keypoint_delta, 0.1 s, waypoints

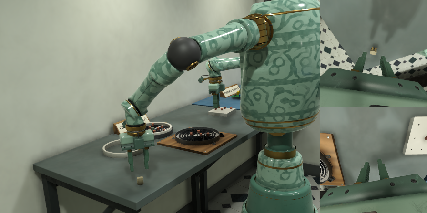R 265 453 1818, 2 100 -1, 39 0 92, 24. L -107 483 1145, -1 100 0, 97 1 24, 40. Base. Camera 551, -2 23 97, 100 7 0

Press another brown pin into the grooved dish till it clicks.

R530500599500500502500500502 L500500499500500502500500502 B500499500
